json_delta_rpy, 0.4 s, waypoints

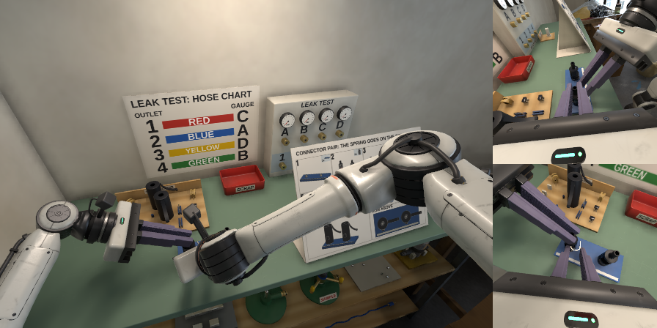R 523 16 47, 61 21 -76, 32 -95 0, 24. L 544 40 83, 5 -86 -52, -100 -5 -1, 12. Base. Camera 156 -21 552, 80 -19 -56, -23 -97 0

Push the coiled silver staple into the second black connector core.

{"right": {"position": {"x": 0.8, "y": -1.4, "z": 0.1}, "rotation": {"roll": 0.1, "pitch": 0.5, "yaw": 2.5}, "grip": 0.14}, "left": {"position": {"x": 0.0, "y": -0.3, "z": -0.2}, "rotation": {"roll": 0.0, "pitch": 0.1, "yaw": 0.0}, "grip": 0.07}, "base": {"forward": 0.0, "left": 0.1, "turn_left": 0.0}}
